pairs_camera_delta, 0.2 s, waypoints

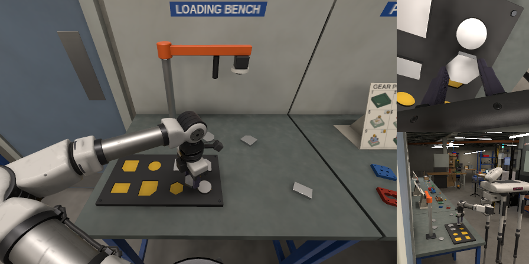R -22 159 547, -2 77 64, 52 55 -65, 45. Base. Head 0 39. Camera 1400, 0 -78 -63

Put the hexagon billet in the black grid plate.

position x=-47 y=+9 z=+4 rotation rx=+0.0 ry=+0.6 rz=+1.3 grip=-10 | base forward=+0 left=+0 turn_left=+0.0 | head pan=+0.1 tilt=-0.1
